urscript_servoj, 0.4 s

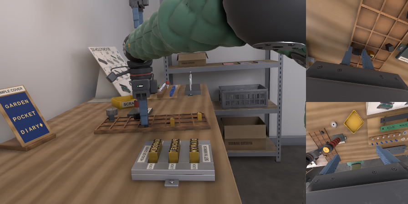R joints 129 42 -105 92 -62 100 -131, 766 -232 329, 0 0 -100, 0 -100 0, 110. L joints 105 41 -101 110 100 -85 -107, 722 120 33, 0 0 -100, 8 -100 0, 29. Torso joints 481. Camera 610 861 234, 11 -97 -20, -99 -10 -7
servoj([2.2465, 0.7345, -1.8391, 1.6124, -1.0779, 1.7449, -2.2868]) # right
rq_move(0) # right
servoj([1.8314, 0.7115, -1.7644, 1.9237, 1.7407, -1.4805, -1.8756]) # left
rq_move(188) # left
set_torso([0.481])

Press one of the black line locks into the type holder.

servoj([1.8296, 0.7123, -1.7649, 1.9249, 1.7389, -1.4795, -1.8751]) # left
rq_move(255) # left
